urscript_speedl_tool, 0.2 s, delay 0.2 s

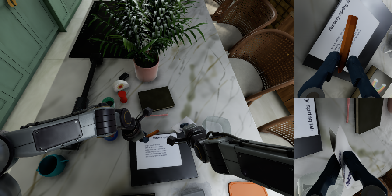R 156 528 156, -10 81 58, -35 -57 74, 2. L -12 538 122, 42 90 -11, 40 -29 -87, 12. Base. Camera 680, 0 87 50, 100 0 0

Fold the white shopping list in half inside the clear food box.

speedl(in_tool([0.000, 0.000, 0.000, 0.00, 0.00, 0.00]), a=5) # right
rq_move(239) # right
speedl(in_tool([0.000, 0.000, 0.000, 0.00, 0.00, 0.00]), a=5) # left
rq_move(255) # left
set_base([0.005, -0.005, -0.03])
